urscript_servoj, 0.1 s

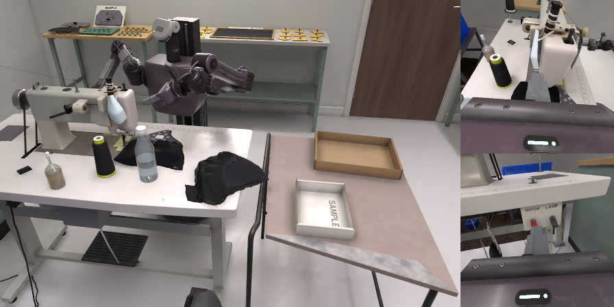R joints 70 137 -119 127 31 17 -104, 351 -511 703, 99 1 -13, 1 -100 0, 0. L joints 119 47 -88 65 -67 59 -119, 594 165 998, 17 -89 -42, -98 -18 0, 0. Torso joints 380. Base. Camera 1618 838 1528, -80 -27 -54, -32 95 0
servoj([1.2291, 2.3998, -2.0718, 2.2131, 0.5488, 0.3029, -1.8210]) # right
rq_move(255) # right
servoj([2.0836, 0.8178, -1.5339, 1.1323, -1.1684, 1.0321, -2.0789]) # left
rq_move(255) # left
set_torso([0.380])
set_base([0.000, 0.000, 0.0000])

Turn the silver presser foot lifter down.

servoj([1.2304, 2.4090, -2.0610, 2.2203, 0.5372, 0.3018, -1.8182]) # right
servoj([2.0875, 0.8107, -1.5314, 1.1204, -1.1833, 1.0342, -2.0887]) # left
set_torso([0.358])
set_base([0.000, 0.000, 0.0001])
